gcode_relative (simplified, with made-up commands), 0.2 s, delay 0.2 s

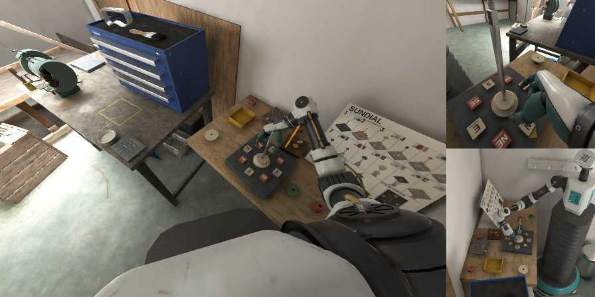R 409 -311 100, -40 29 -87, 59 81 0, 45, tips 15 5 124, 15 88 126, 7 43 69, -10 41 61, -22 40 56. Base. Camera 62 -22 679, 55 -14 -82, -25 -97 0

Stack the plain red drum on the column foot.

G91 G1 X24.9 Y-23.8 Z27.4 A-0.1 B-0.3 C-14.1 S44.8
